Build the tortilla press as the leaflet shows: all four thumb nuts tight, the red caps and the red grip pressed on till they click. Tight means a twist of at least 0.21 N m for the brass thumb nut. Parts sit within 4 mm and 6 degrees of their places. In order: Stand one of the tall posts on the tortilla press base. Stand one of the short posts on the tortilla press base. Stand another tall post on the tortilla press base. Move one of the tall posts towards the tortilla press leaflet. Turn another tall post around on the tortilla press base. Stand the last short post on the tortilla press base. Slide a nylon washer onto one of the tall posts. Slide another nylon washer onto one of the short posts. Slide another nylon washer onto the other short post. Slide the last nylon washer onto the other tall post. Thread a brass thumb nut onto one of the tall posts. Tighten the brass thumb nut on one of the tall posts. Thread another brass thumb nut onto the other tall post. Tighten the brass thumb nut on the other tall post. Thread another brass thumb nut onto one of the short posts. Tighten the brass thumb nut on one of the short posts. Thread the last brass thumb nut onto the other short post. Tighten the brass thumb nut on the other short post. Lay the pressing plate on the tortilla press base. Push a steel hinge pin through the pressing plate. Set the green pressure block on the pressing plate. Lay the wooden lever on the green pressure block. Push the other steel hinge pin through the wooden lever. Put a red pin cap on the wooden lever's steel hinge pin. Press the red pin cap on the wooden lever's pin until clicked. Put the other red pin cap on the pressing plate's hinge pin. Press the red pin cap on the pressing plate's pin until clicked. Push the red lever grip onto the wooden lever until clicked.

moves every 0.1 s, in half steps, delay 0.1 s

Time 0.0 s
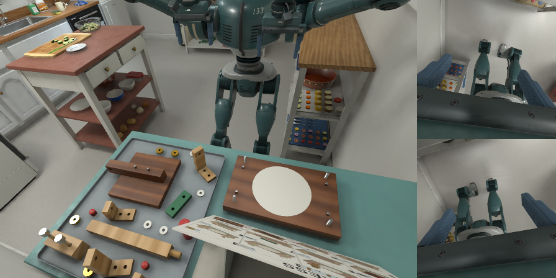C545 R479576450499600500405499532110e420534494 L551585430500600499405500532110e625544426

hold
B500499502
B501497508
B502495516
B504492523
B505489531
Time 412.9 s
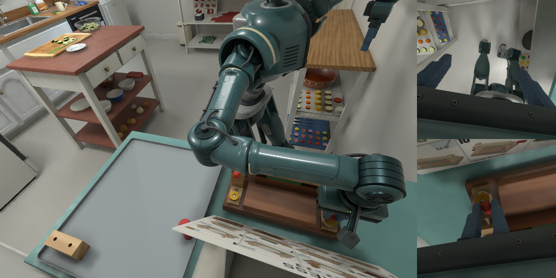C545 R562632306504599517405499531016e493585330 L632585439500600499439500421110e659544507

hold
hold
hold
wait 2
R497500501
hold
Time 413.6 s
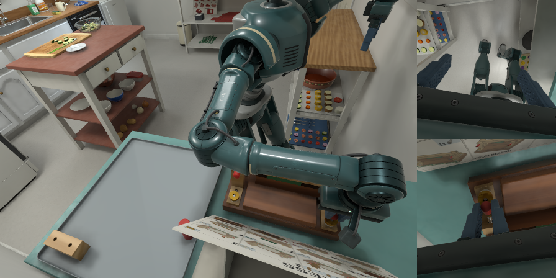C545 R562632306505599516405499531016e492585330 L632585439500600499439500421110e659544507

hold
hold
R505498512497502501500
R510498521495504502500
R509498518496502500500
R505500512
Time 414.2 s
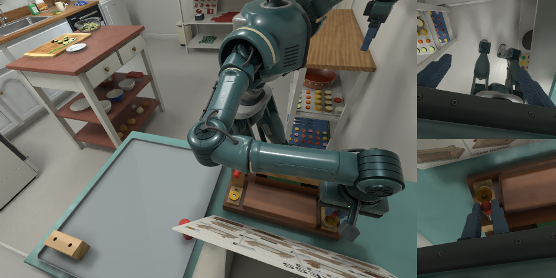C545 R563632309504599513405500533016e492585330 L632585439500600499439500421110e659544507

R503500508
R503500508
R502500505
R499502502
R500506500503500499500
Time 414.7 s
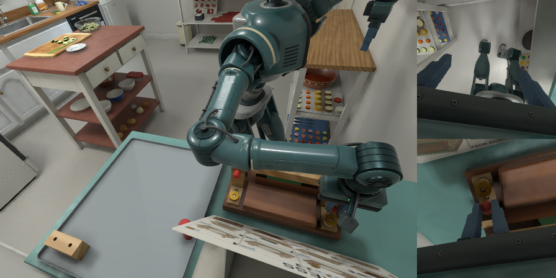C545 R564632311505599513405500533016e491585330 L632585439500600499439500421110e659544507

R500508500
hold
hold
R500504500516500495500
R500506500531500491500
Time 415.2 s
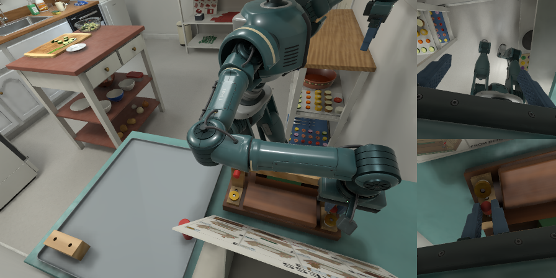C545 R564633311506599516405500533016e492585330 L632585439500600499439500421110e659544507

R501506498535500488500
R500504500533500487500
R500504500533500487500
R500504500533498487500
R502500501525498490500
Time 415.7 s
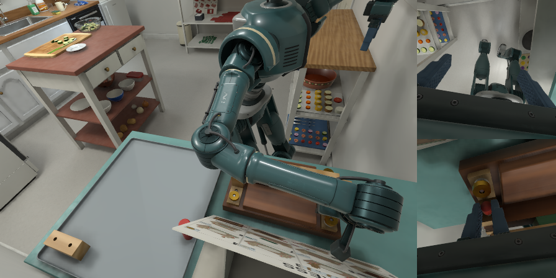C545 R564634311516587547405500533016e495589329 L632585439500600499439500421110e659544507

R502498501516500495500
R503498504
R502498505
R500498504
R499500502
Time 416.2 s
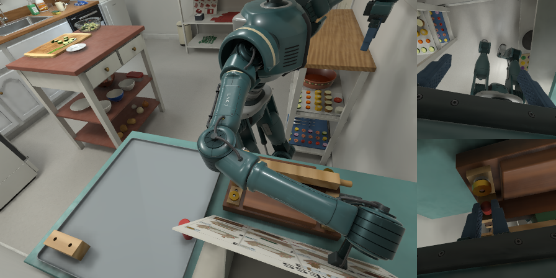C545 R564634312519581556405500532016e496590329 L632585439500600499439500421110e659544507

hold
hold
R501500503
R502500505
R502500505500502500500
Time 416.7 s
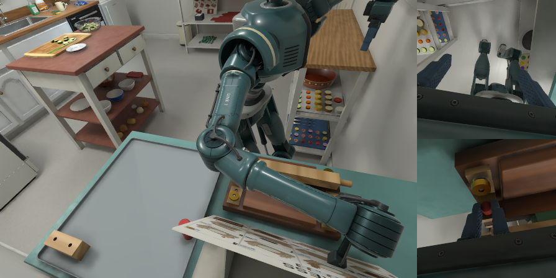C545 R564634312519581556405500532016e496590329 L632585439500600499439500421110e659544507

R503500504500502500510
hold
hold
R500500500
R498496499
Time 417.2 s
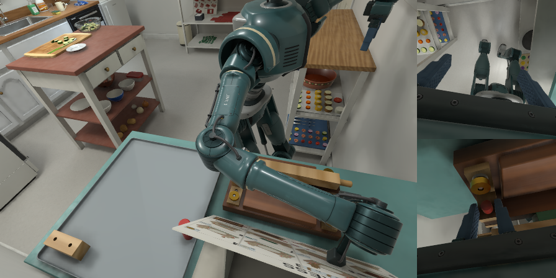C545 R565634313519581556406500533026e496589329 L632585439500600499439500421110e659544507

R497476492497504501500
R495452487495510502508
R497436492494520504500
R503430499491528505510
R506434505490532506500
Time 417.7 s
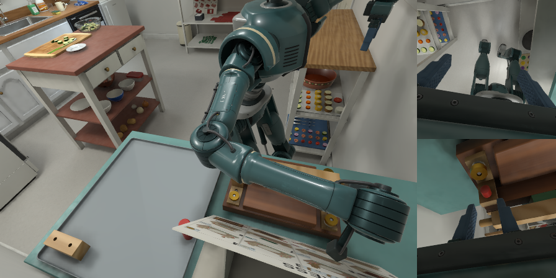C545 R564621311525584548411500546042e492585330 L632585439500600499439500421110e659544507

R507444508489532508506
R507456508489532508500
R505468509492532507507
R505478509492532507500
R505486507493532510507
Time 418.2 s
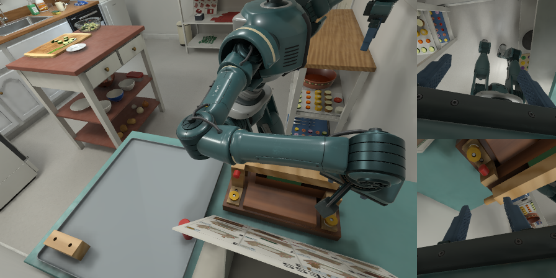C545 R566610313530590530430500571055e486580332 L632585439500600499439500421110e659544507

R505494507493532510500
R505500509493532510506
R502502510495532511500
R502502510494532513507
R505502509496532513500
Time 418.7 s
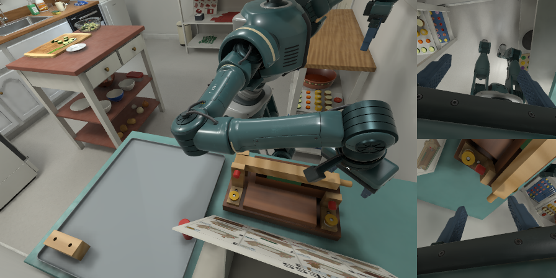C545 R567609316528595514455500589075e484579333 L632585439500600499439500421110e659544507

R505502509496532512506
R502502510496532512500
R501502512498530513507
R502504510498530513500
R502508510497532514506
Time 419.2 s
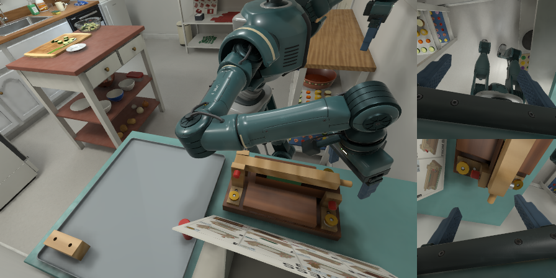C545 R568610318519598504484499599088e487579331 L632585439500600499439500421110e659544507

R501514512499532515500
R503520513502532514507
R501528512503532513500
R501536512503532513506
R502544514503532513500
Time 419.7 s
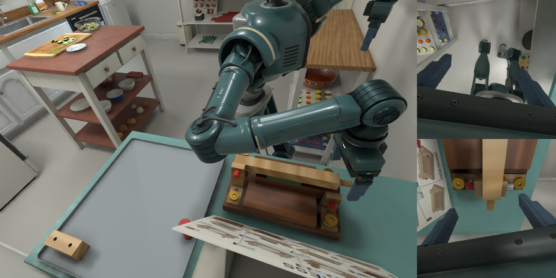C545 R568617322506600500518499598107e493582329 L632585439500600499439500421110e659544507

R503548513503530513500
R500546509502522510500e513506497
R499538506502514505500
R501520503
R500506500502502501500
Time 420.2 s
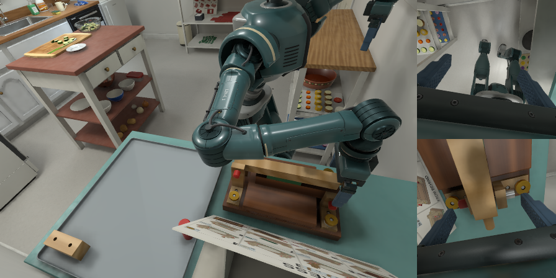C545 R568627324500600501533499595107e495584329 L632585439500600499439500421110e659544507

R500500500
hold
R500500500
R501506498497500501500
R502514496495500502500
R503524499
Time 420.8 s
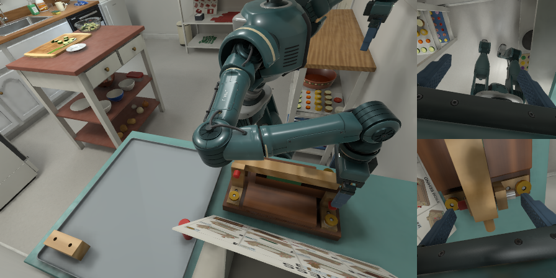C545 R568628324499600500533500594107e495585329 L632585439500600499439500421110e659544507

R501528498
R500526500
R500522500
R500514500
R500506500500500500491
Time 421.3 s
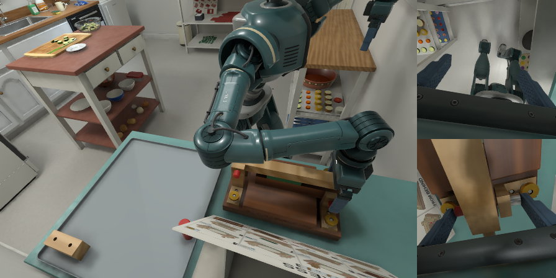C545 R569634323499600499533501594107e495586329 L632585439500600499439500421110e659544507

R500502500
R500502500
R500504500
R500506500
hold
R500506500500500500504
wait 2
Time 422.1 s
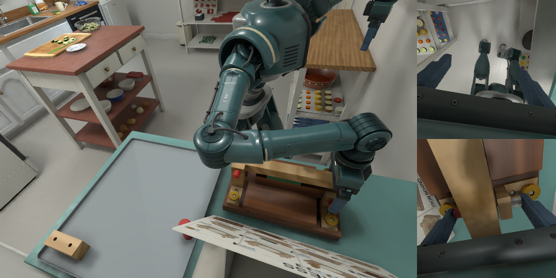C545 R569634323499600499533501594104e495586329 L632585439500600499439500421110e659544507

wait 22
R500504500500500500510
R498498499500500500505
R498482499
R497460501500500500497
R481440497498498495500
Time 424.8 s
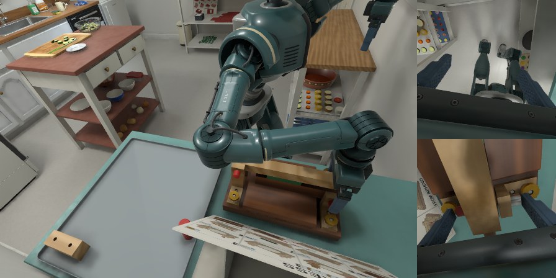C545 R568630323499600499533501594106e495585329 L632585439500600499439500421110e659544507

R459428493496498489495
R441426493494498486500
R434426494493498483495
R430430492494498481500
R424436492495498479494
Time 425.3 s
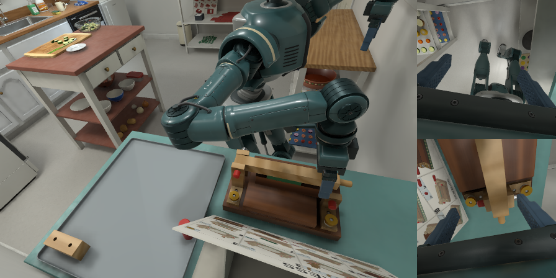C545 R553610321513599493531502595096e474573339 L632585439500600499439500421110e659544507

R416448490494498477500e400446598
R412458488492498476494e404460613
R408472488492498476500e419476619
R403484488493498474494e430494624
R402492487493498474500e444512618
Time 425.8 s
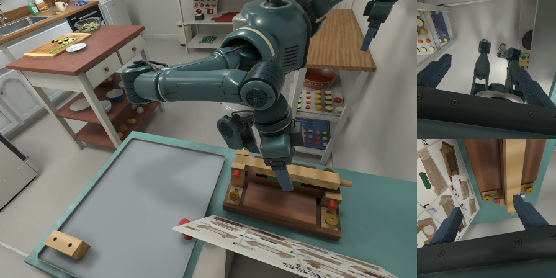C545 R528600318536593488529501596078e449564369 L632585439500600499439500421110e659544507

R402496487491498473493e460528605
R402498487492498476500e472536589
R402498487492498476494e483542572
R401498489492496476500e487548558
R402500490493496474494e495546542
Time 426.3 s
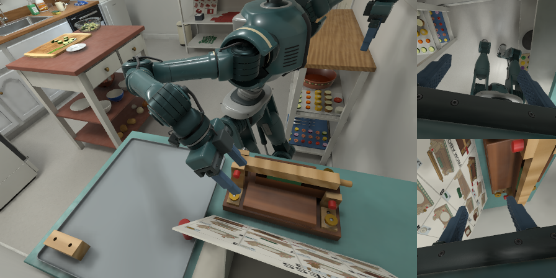C545 R501599315558580483527501596065e442574392 L632585439500600499439500421110e659544507

R403512488492498476500e499550529
R408526488493498479496e502548519
R418546491495498479500
R426562492494498481496
R436576493495498484500
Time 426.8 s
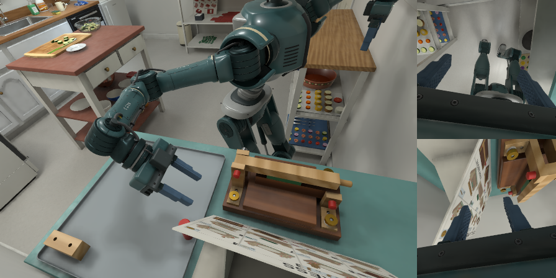C545 R477609312575563480525501597051e442587397 L632585439500600499439500421110e659544507

R445584493495500487497
R450586493496500489500
R450588493496498489497
R453590492497498487500
R459588493498500490500
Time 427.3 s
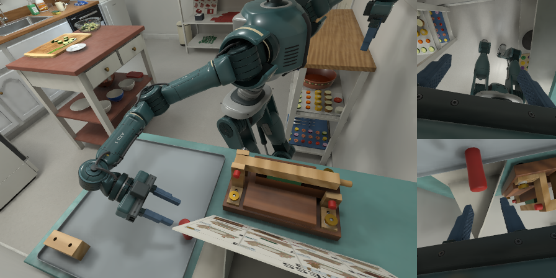C545 R463633311583552479524501597045e446599391 L632585439500600499439500421110e659544507

R478570494499500493500
R496546494
R503522495498500499500
R501508498
hold
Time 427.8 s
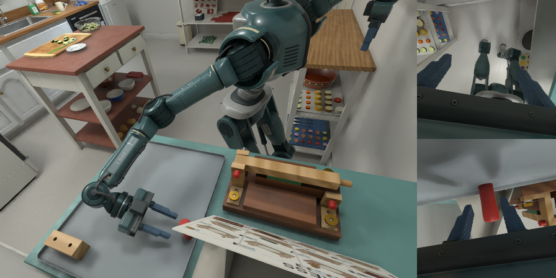C545 R461644309585548479523501597045e449604386 L632585439500600499439500421110e659544507

hold
R514504498
R532512494e505518509
R546520489e508524506
R551524487
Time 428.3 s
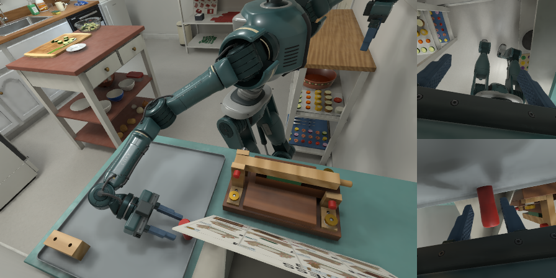C545 R467647308585548479524501597045e450607387 L632585439500600499439500421110e659544507

R540520491
R522512495
R510506498
hold
hold
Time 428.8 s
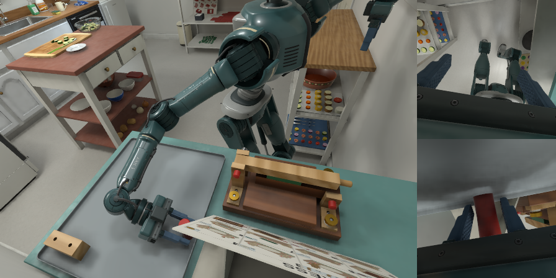C545 R473650307585548479524501597045e451609388 L632585439500600499439500421110e659544507

R500500500500500500460
R500500500500500500460
R500500500500500500460
R500500500500500500467
hold
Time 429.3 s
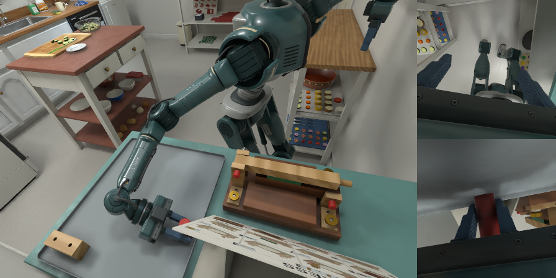C545 R473650307585548479524501597029e451609388 L632585439500600499439500421110e659544507

hold
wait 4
R500476500
R500450500
R499430502
R499416502
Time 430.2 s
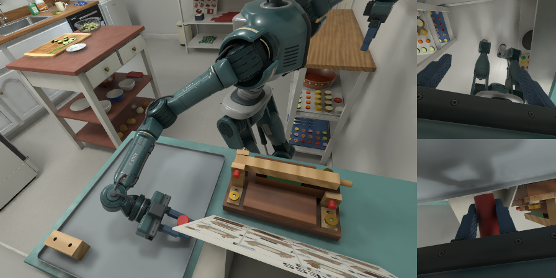C545 R473640307585548479524501597029e448605390 L632585439500600499439500421110e659544507

R500410500e488470507
R500410500e489472504
R500410500e488468501
R502414501e489470499
R502430501
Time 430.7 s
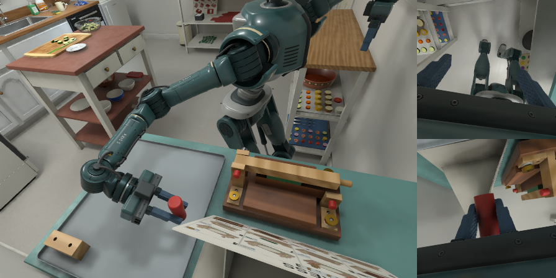C545 R473616307585549479524501597029e445596391 L632585439500600499439500421110e659544507

R500452500
R500476500
hold
hold
hold
hold
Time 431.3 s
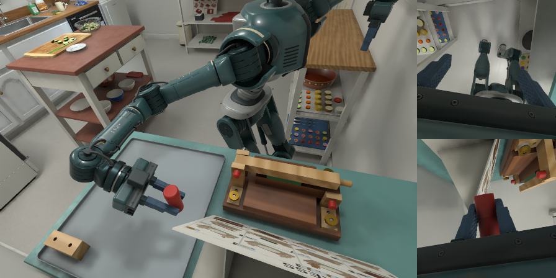C545 R473610307585548479524501597029e444594391 L632585439500600499439500421110e659544507

hold
R502500501502500501500
R504498504507500504500
R506496510513500509500
R511496514521502512500
R514496518528504516500
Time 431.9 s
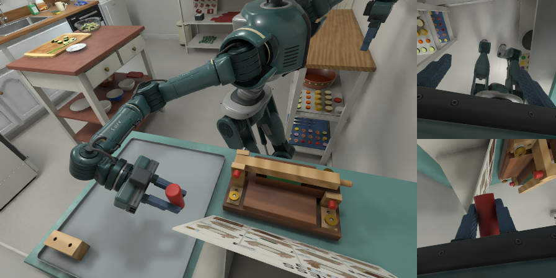C545 R474609309582555483525493597029e443590391 L632585439500600499439500421110e659544507

R516498521532504520500e491440500
R517500524540506524500
R516500526548512526500
R517504529551514527500
R519506529556516527500
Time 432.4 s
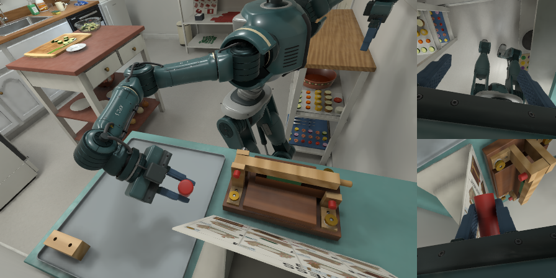C545 R478609316565576503538464585029e442572389 L632585439500600499439500421110e659544507

R520506532560518527500e513428464
R521506535563518526500
R519506538566520524500
R520506541565522521500
R522508542561522517500e520468463
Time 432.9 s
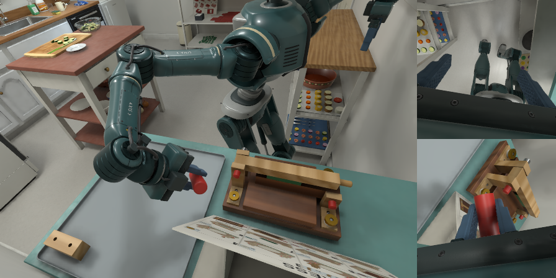C545 R484611326549578539564437544029e447557378 L632585439500600499439500421110e659544507

R522508542554518513500e518476469
R517506537540514509500e512484481
R512504526525510503500e507488490
R505502512513504502500e504494496
hold
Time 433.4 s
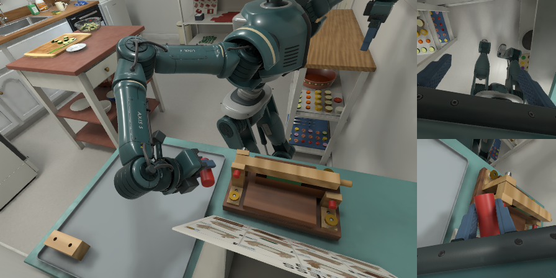C545 R488612334549565557573433514029e450553373 L632585439500600499439500421110e659544507

R500500500500500500500
hold
hold
R509490500499498502500
R526476502498492504500
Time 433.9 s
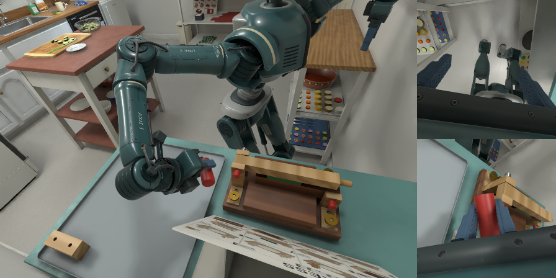C545 R488611334549566558573433514029e450553373 L632585439500600499439500421110e659544507

R552476508496486507500
R577486511496478512500
R592496512496474513500
R595502511494474513500
R593504510492474512500
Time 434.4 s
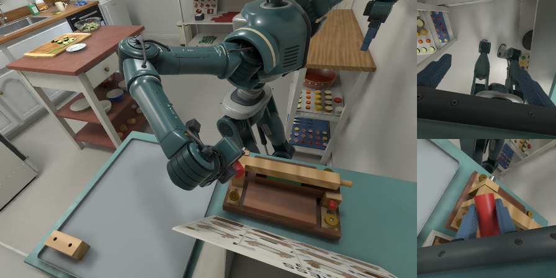C545 R509608337529573562575442533029e455552365 L632585439500600499439500421110e659544507

R593502510492472512500
R594502508495472511500
R594504504493474510500
R593504497490474511500
R592502490490472511500
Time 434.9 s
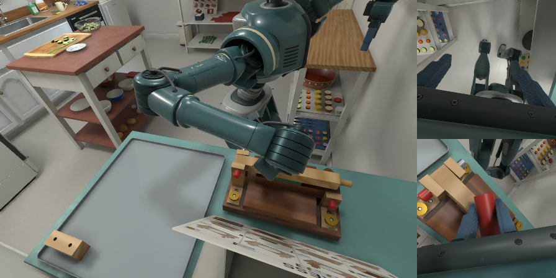C545 R535609338504580560569454556029e468567343 L632585439501600499439500421110e659544507

R576502486493476510500
R551502487495484506500e568554458
R534502490496490503500e543508476 Le500498500
R529500492497492501500e531488482
R529500490496492503500e533486483
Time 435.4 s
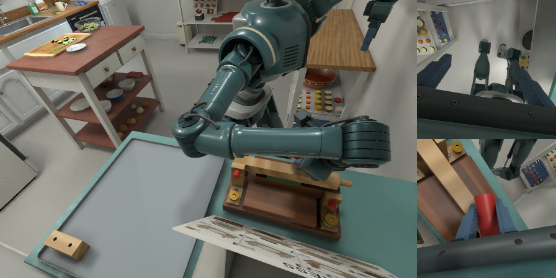C545 R549610335490582556562461568029e486579332 L632585439500600499439500421110e659544507

R528502489496490503500e536486482
R538502485496486504500e550480480 Le499502502
R562500475492480507500e580468473 Le498500504
R580498464488476507500e604456473
R587500458488474507500e616448481
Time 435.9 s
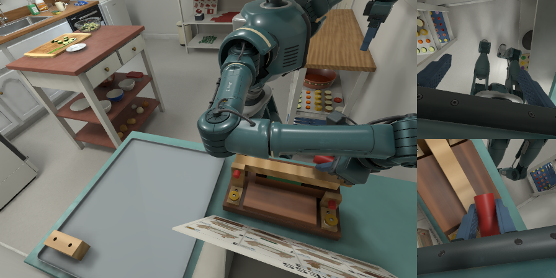C545 R563610329477584549552468579029e505572326 L632585439500600499439500421110e659543507

R587506458488472507500e620452492
R588514461486472506500e621458504
R579530466487474505500e609462514
R554558476490482502500e581482513
R524572487496490500500
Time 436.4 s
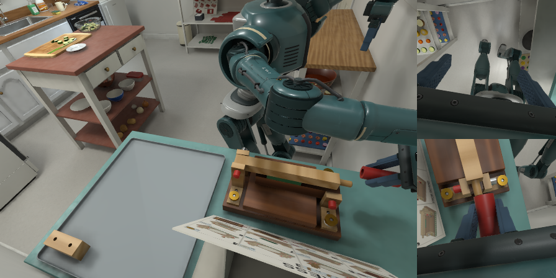C545 R584617319462587532534480592029e535561327 L632585439500600499439500421110e659543507

R494560499498496499500
R481534506
hold
hold
hold
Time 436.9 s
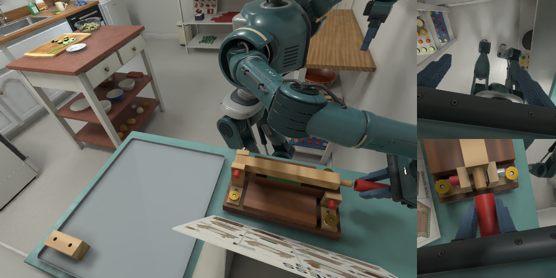C545 R583625320462587531532481593029e533564326 L632585439500600499439500421110e659543507

R500502500
hold
hold
R495500502501498503500
R490500502
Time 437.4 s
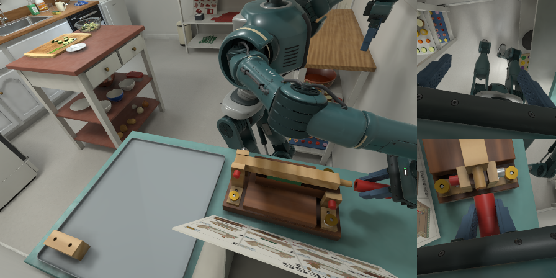C545 R582625320461587531532481593029e533564326 L632585439500600499439500421110e659543507

R489500504501498503500
R489500504
R489500504
R489500504
R489500504
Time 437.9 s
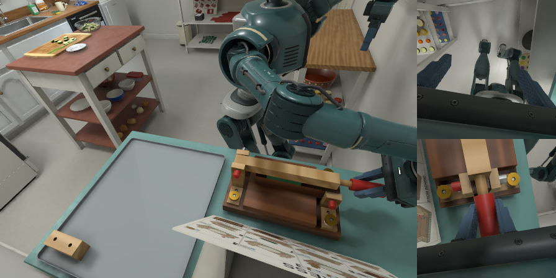C545 R579626321460586531531481593029e531564326 L632585439500600499439500421110e659543507

R489500504
R489500504
R489500504
R489500504
R488500505
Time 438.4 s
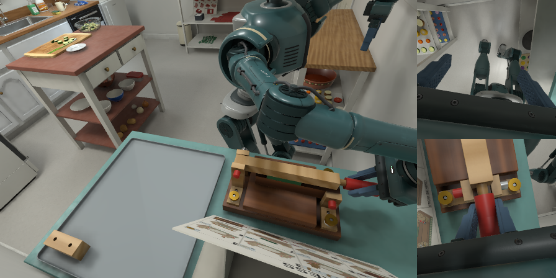C545 R576626322460586531531481593029e527564325 L632585439500600499439500421110e659543507

R489500504
R489500504
R489500504
R492500503
R495500502
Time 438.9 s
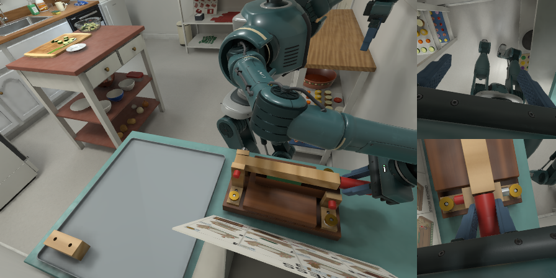C545 R573626323460586531531481593029e524564325 L632585439500600499439500421110e659543507

R496500503
R495500502
R495500502
R492500503
R489500504
